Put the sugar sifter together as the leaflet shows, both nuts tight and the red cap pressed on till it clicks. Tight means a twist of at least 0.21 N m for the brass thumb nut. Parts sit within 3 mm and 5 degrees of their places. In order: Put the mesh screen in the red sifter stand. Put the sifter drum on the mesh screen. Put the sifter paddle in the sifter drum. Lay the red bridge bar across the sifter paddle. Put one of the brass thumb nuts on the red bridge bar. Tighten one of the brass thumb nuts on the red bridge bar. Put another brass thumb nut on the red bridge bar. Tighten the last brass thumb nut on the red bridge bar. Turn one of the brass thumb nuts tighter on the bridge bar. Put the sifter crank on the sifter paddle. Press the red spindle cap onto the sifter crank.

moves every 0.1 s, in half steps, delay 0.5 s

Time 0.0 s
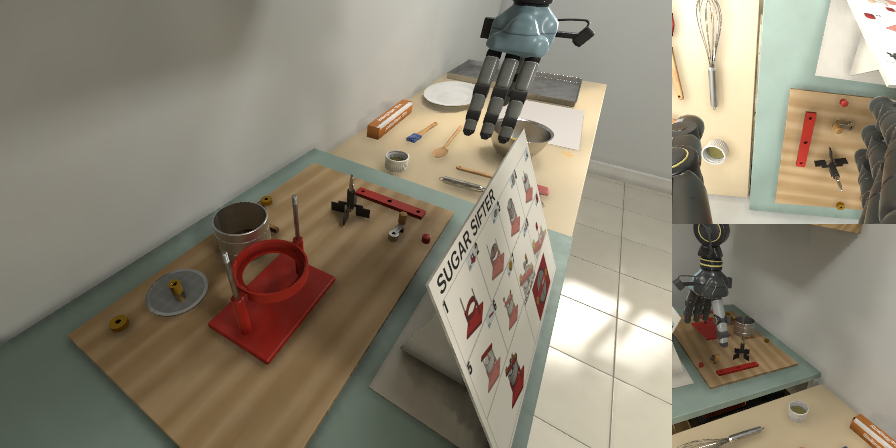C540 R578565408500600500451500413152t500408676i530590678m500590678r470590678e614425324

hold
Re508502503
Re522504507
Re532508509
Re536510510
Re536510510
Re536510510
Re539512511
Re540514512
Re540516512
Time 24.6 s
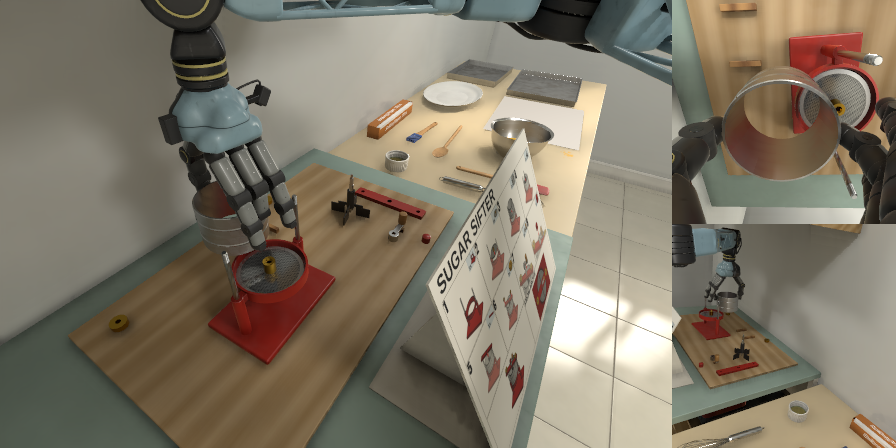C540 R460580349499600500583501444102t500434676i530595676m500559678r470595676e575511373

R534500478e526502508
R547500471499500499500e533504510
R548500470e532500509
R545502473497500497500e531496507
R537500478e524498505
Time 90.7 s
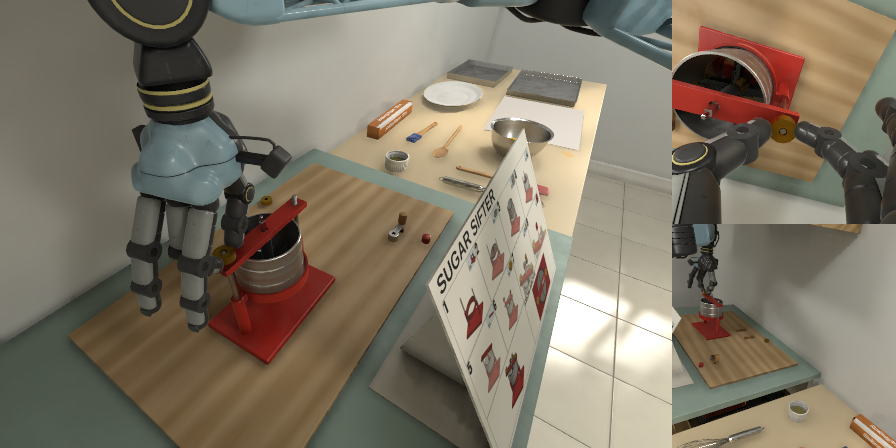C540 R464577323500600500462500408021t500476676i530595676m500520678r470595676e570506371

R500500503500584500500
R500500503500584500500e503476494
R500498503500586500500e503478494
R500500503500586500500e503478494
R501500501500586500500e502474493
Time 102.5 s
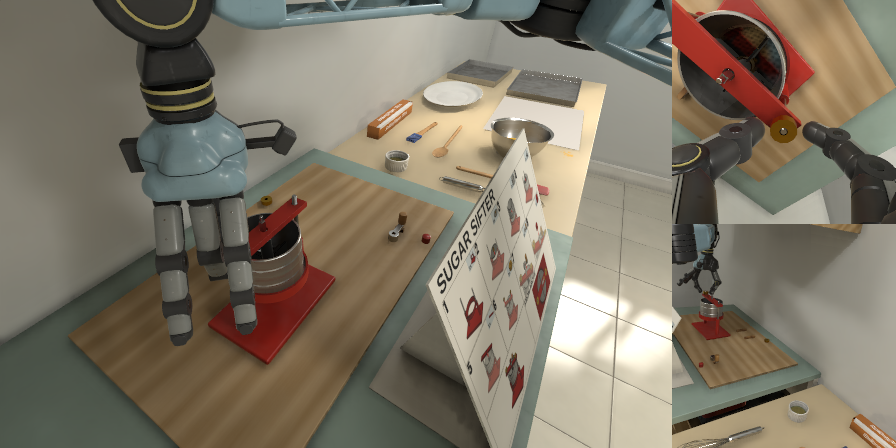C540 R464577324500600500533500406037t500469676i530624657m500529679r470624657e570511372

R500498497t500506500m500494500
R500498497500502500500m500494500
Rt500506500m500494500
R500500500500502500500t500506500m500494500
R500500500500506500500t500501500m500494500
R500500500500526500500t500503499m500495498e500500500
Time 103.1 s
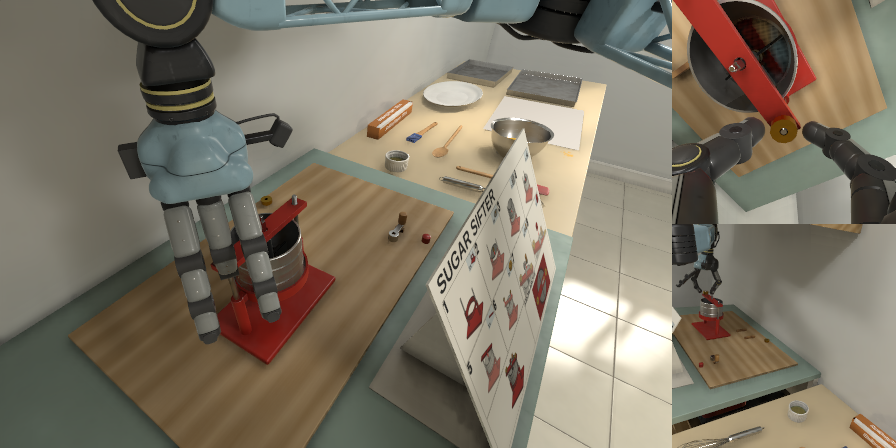C540 R464577324500600500540500408035t500469676i530624657m500528679r470624657e570511372

R500500500500548500500t500508497i500497503m500488495r500496504
R500500500500568500500t500514495i500494505m500481492r500493506e497490497
R500500500500580500500t500515494i500493506m500479491r500493506
R500500500500584500500i500492506m500479491r500492506e500484497
R500498500500584500500i500492506r500492506e500486497
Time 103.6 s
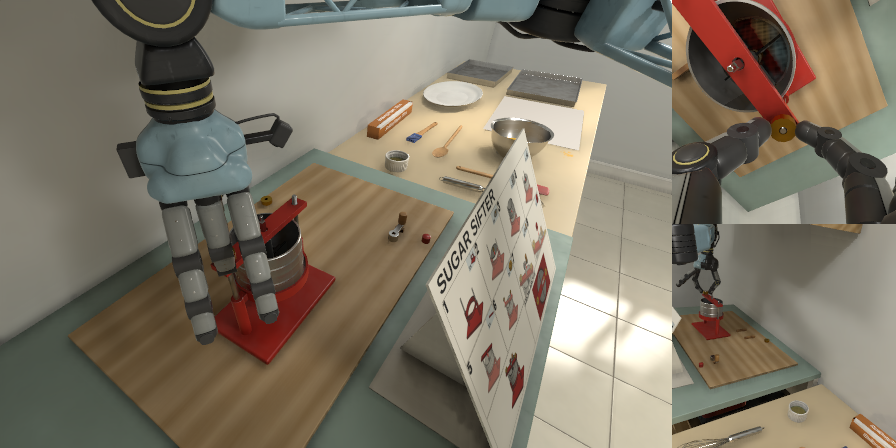C540 R464577323500600500538500407023t500475677i530624657m500521679r470624657e570510372

R500500500500584500500t500514495i500492506r500492506
R500498500500586500500i500492505r500492505e502478496
R500498500500586500500i500492505r500492505e500484497
R500500500499584501500i500492505r500492505
R500500500500584500500i500492505r500492505e502480496
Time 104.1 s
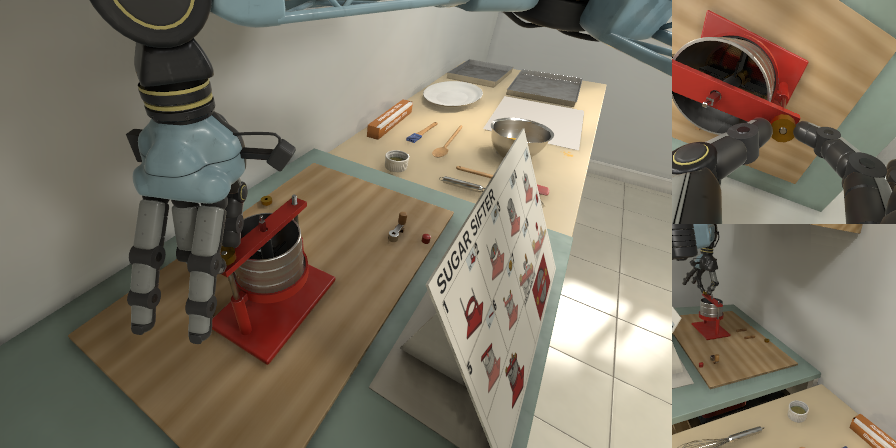C540 R464577323500600500470500405020t500476676i530616664m500519678r470616664e570506371

R500498500500586500500i500492504r500493504
R500500500500586500500i500493503r500496502e502482496
R500498500500584500500
R500500500499584501500i500497502r500499500e499478493
R500498500499584501500e503478494
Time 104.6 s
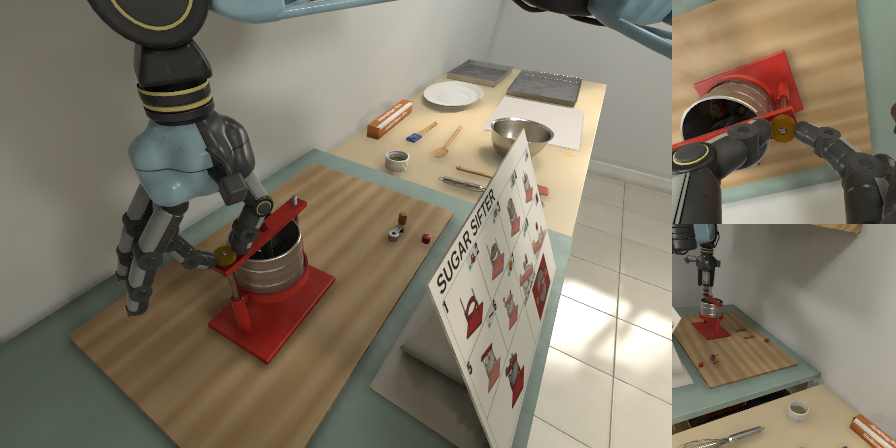C540 R464577324500600500415500447020t500476676i530605671m500520678r470605671e570502370

R500498500500586500500r500498501e503478494
R500500500500584500500r500497501
R500498500500578500500e500474492
R500498500500570500500
R500500500500544500500
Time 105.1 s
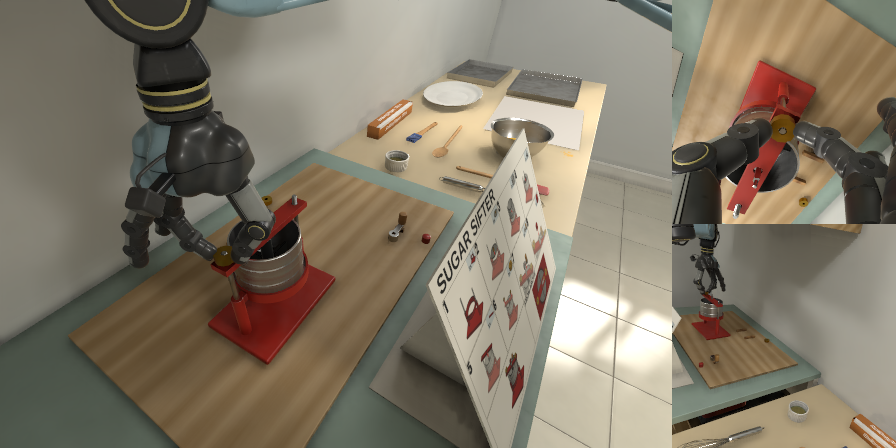C540 R464577324500600500405500530020t500476676i530596676m500520678r470598675e570495368

hold
hold
Rt500511496m500483493
Rt500504499m500493498
Rt500499500m500501500
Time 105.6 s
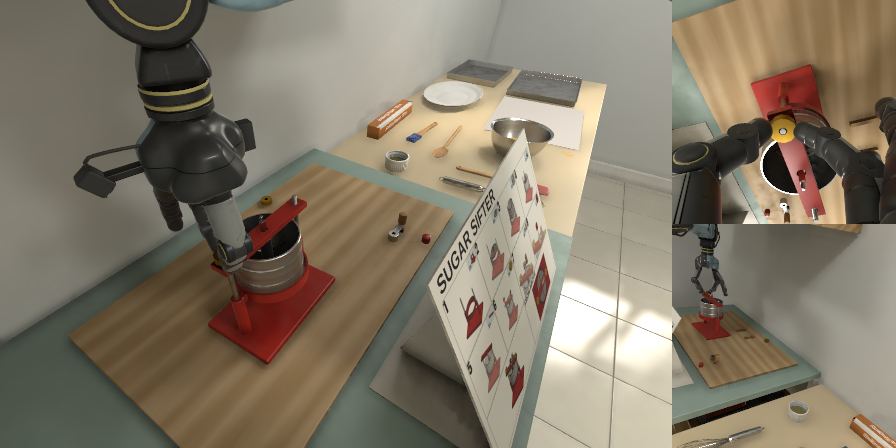C540 R464577324501600500446500584020t500476676i530595677m500519678r470595676e570488366

hold
Rt500499500
Rm500500499
Rt500498500m500502500
Rt500493500i500508496m500508500r500509496
Rt500491500i500517491m500508500r500519490
Rt500495500i500521487r500522486
Rt500499500i500518487m500502500r500518487
Ri500510492r500512491
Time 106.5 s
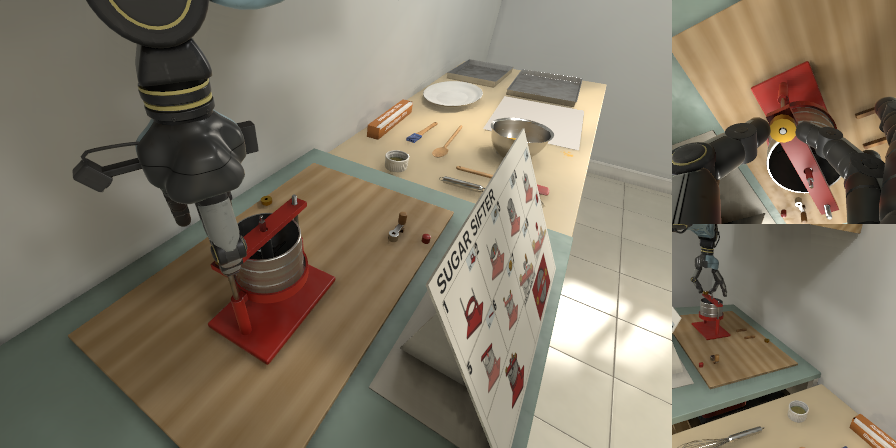C540 R464577324500600500448500586024t500474676i530595677m500522678r470595676e570488366

Ri500509493r500508494
hold
Ri500505496
Ri500504496r500501499
hold
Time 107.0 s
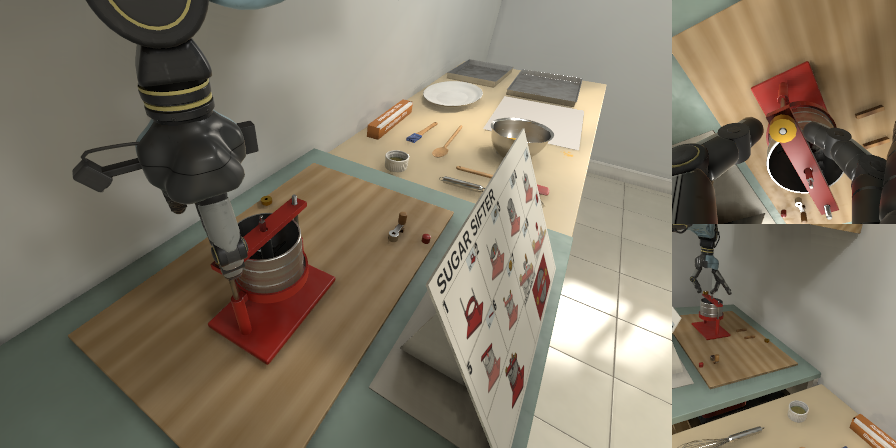C540 R464577324500600500448500586039t500468676i530615665m500530678r470620661e570488366

Ri500503497e500508503
Ri500505496e504524510
Re503542516
Ri500502498e502550517
R500500500500502500500e501552516
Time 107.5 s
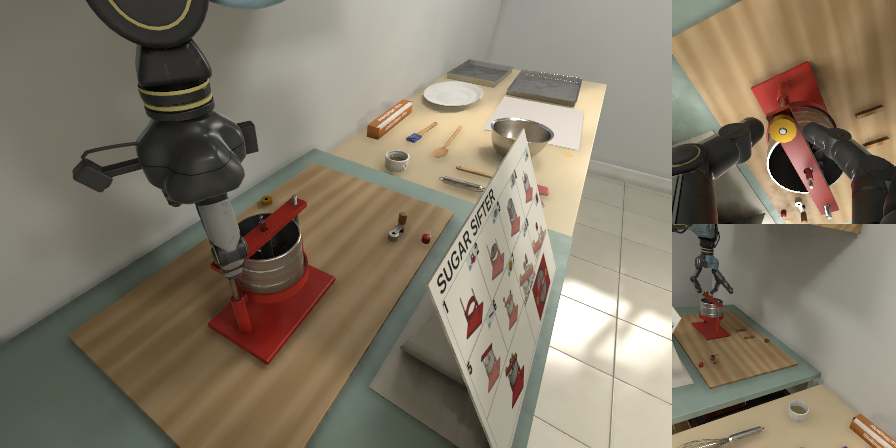C540 R464577324500600500448500586038t500468676i530622659m500530678r470624658e570488366

Re499552514
R500500497500500500500e498554513
Re495554510
R500502500e497550508
Re494526503
